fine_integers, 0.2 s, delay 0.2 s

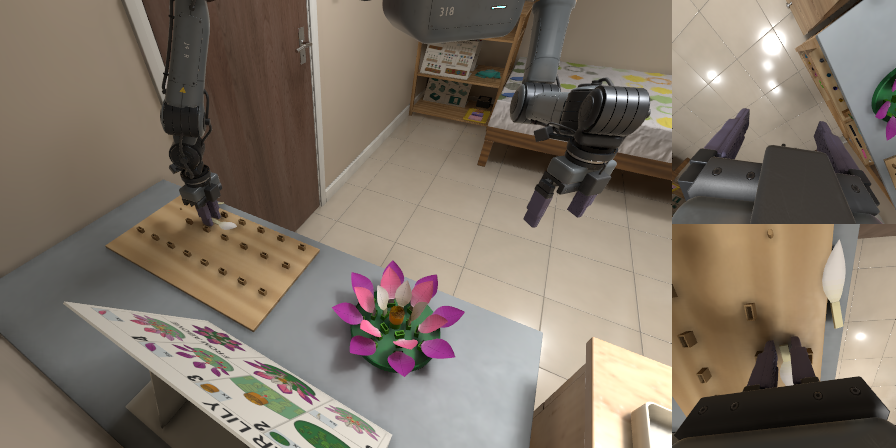R 108 -702 826, -1 -1 -100, -79 62 0, 22. L 501 -3 991, 0 0 -100, 0 -100 0, 94. Base. Camera 865 -543 1421, -72 19 -67, 27 96 -2
10783,-70233,82575,13682,-28198,55,2172,50054,-335,99055,-31416,1,-11,9400,0,0,0

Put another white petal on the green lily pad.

10776,-70209,82580,13686,-28191,64,1772,50064,-356,99051,-31419,1,-8,9400,-12,-14,0
